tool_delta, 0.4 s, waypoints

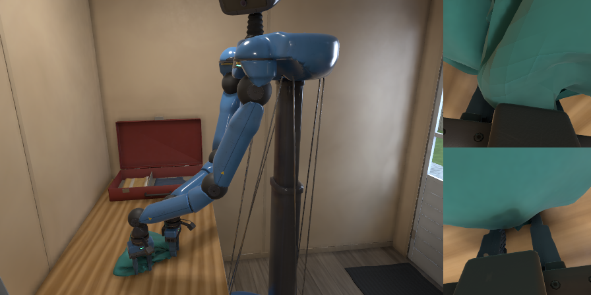R -220 771 1096, 0 100 0, 9 0 100, 32. L -328 770 981, -1 100 0, 90 1 43, 42. Base. Camera 785, -1 27 96, 100 2 0

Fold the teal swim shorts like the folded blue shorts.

R500500503500500500483 L499501504499500500481 B500500500
